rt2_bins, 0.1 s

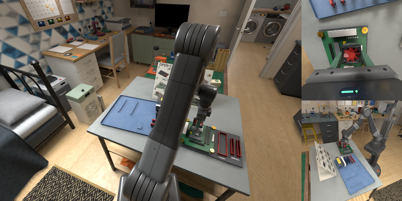R 446 -305 109, 0 1 -100, 91 -41 0, 57. Base. Camera -84 -4 744, 76 -2 -65, -3 -100 0

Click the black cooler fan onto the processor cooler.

0 128 128 127 128 128 128 146 128 128 128
